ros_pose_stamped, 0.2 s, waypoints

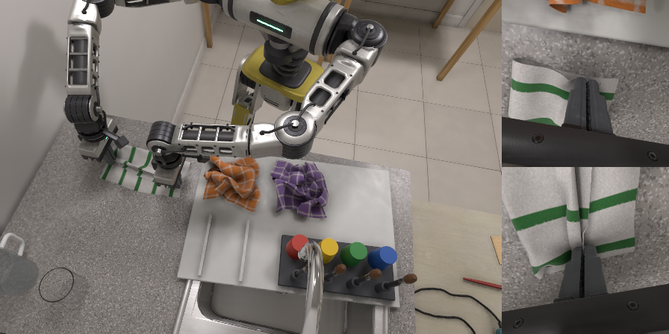R 544 -251 190, 8 2 -100, 94 34 8, 2. L 502 -48 187, 6 2 -100, 94 34 7, 2. Base. Camera 730 299 1011, -41 -22 -89, -52 85 3
right_pose: {position: {x: 0.5438, y: -0.2513, z: 0.1895}, orientation: {x: 0.575, y: 0.817, z: 0.032, w: 0.026}}
right_gripper: {position: 0.0018}
left_pose: {position: {x: 0.5024, y: -0.0477, z: 0.1873}, orientation: {x: 0.575, y: 0.818, z: 0.028, w: 0.018}}
left_gripper: {position: 0.0018}
base: {forward: 0.0000, left: 0.0000, turn_left: 0.000}

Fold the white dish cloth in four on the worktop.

right_pose: {position: {x: 0.5441, y: -0.2513, z: 0.1985}, orientation: {x: 0.576, y: 0.817, z: 0.025, w: 0.018}}
right_gripper: {position: 0.0013}
left_pose: {position: {x: 0.5001, y: -0.0492, z: 0.1963}, orientation: {x: 0.575, y: 0.818, z: 0.020, w: 0.015}}
left_gripper: {position: 0.0008}
